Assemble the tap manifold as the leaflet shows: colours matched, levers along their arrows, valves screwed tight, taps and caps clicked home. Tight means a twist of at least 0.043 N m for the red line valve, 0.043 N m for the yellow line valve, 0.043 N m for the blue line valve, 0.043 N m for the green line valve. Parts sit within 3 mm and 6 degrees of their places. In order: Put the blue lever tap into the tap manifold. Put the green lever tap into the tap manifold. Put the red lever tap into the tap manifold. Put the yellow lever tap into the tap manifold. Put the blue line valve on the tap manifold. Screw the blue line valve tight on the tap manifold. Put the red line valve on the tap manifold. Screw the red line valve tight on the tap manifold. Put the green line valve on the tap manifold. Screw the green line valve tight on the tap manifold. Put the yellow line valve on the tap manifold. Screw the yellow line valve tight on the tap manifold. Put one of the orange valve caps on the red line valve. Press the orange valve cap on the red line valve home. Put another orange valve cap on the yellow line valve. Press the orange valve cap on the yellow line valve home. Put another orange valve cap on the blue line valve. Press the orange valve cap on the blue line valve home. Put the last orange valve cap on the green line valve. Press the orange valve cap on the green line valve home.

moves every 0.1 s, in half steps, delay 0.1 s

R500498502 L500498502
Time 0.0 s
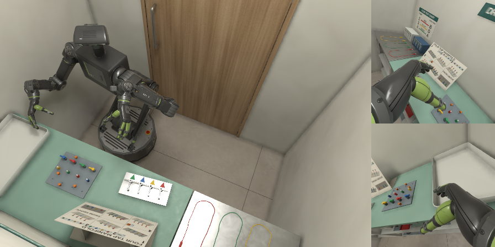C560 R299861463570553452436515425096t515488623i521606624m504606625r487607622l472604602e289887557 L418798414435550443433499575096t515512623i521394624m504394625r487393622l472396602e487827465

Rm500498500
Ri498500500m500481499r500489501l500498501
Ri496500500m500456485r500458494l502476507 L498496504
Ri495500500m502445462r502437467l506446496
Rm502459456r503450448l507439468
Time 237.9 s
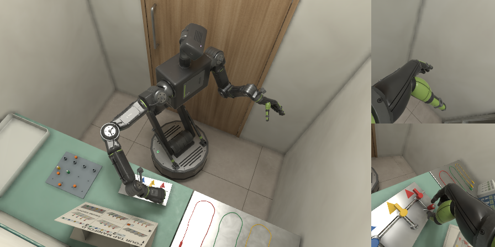C560 R472873350500600500600500497013t515527624i515567626m506544574r490540566l478539559e415802411 L645841460533549420410491458096t515512623i521394624m504394625r487393622l472396602e582873533

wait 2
Rt500504501i500494500
R500494502
Rt500505500i500494500
Rt501506500i501494500
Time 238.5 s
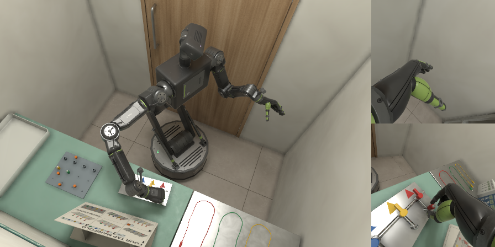C560 R472873350500600500600500496009t515529625i515563626m506544574r490540566l478539559e415802411 L645841460533549420410492458096t515512623i521394624m504394625r487393622l472396602e582873533

Rt500506500i501494500
Rt500505500i500497500
Rt500506498i501493498
Rt501512495i502486494m500500497r500500497l501500498
Rt502517493i504481492
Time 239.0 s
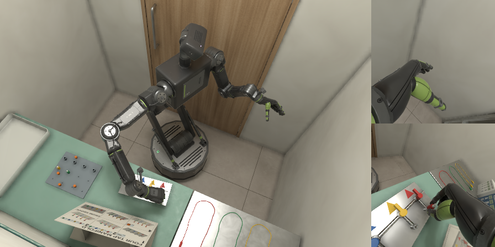C560 R472872350500600500600500496003t515534625i516559626m506544574r490540566l478539559e415802411 L645841460533549420410492458096t515512623i521394624m504394625r487393622l472396602e582873533

Ri503482493m500500497r500500497l501500497
R500496504500516500500t502517494m500500497r500500497
R500498504500554500500m500500497l501500498
R500498504500574502500m500500497r500500497l500500498
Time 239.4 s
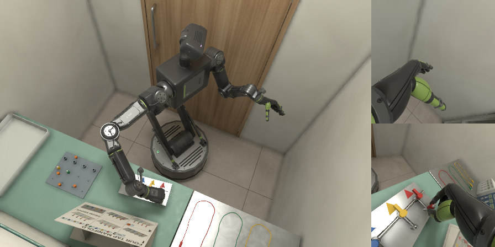C560 R472873350500600500600500492002t515534624i516557626m506544570r490540562l479539556e415801411 L645841460533549420410492458096t515512623i521394624m504394625r487393622l472396602e582873533

R500498504498570500500
R500498502498558500500m500500497r500501497l500500498e498454510
R498498502500554500500
R498498502500548500500m500500497r500501498l500501498
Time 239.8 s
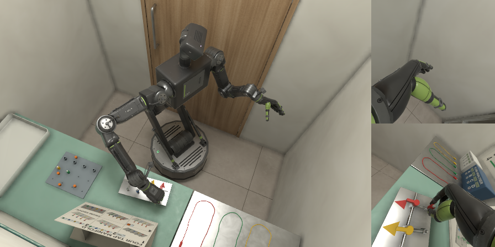C560 R472873350500600500584500445001t514534624i516558626m506544567r490540559l479540554e412790415 L645841460533549420410492458096t515512623i521394624m504394625r487393622l472396602e582873533

R500498504500540500500
R500498504500534500500m500500497r500501498l500501498
R500498504500536500500e506486498
R500498504500536500500
